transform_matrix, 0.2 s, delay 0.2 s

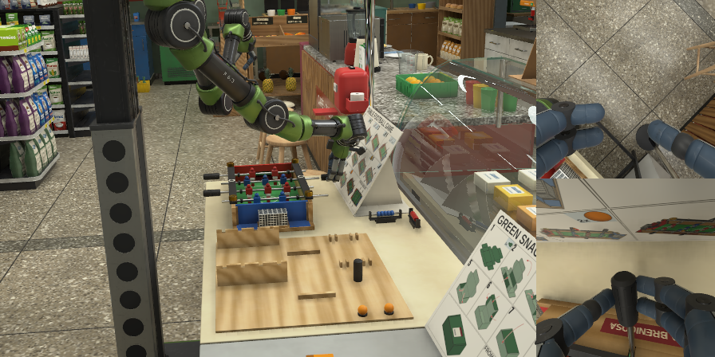R 546 201 874, -23 25 -94, 1 -97 -26, 16, tips 0 -17 145, 12 16 146, -12 16 146. L 266 706 1168, -22 26 -94, 76 65 0, 36, tips 0 27 129, 12 -26 130, -12 -26 131. Base. Camera 190 -1918 1559, 6 95 -31, 100 -8 -4
right matrix: 0.972 0.009 -0.234 0.546 0.069 -0.966 0.251 0.201 -0.223 -0.260 -0.939 0.874; gripper: 0.016; thumb: 0.000 -0.017 0.145; index: 0.012 0.016 0.146; middle: -0.012 0.016 0.146
left matrix: -0.613 0.760 -0.218 0.266 0.714 0.650 0.259 0.706 0.339 0.003 -0.941 1.168; gripper: 0.036; thumb: 0.000 0.027 0.129; index: 0.012 -0.026 0.130; middle: -0.012 -0.026 0.131
base: 0.000 0.000 0.000

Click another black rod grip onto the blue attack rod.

right matrix: 0.972 0.000 -0.235 0.536 0.061 -0.965 0.254 0.200 -0.227 -0.261 -0.938 0.874; gripper: 0.002; thumb: 0.000 -0.004 0.140; index: 0.012 0.005 0.142; middle: -0.012 0.006 0.142
left middle: -0.012 -0.026 0.130
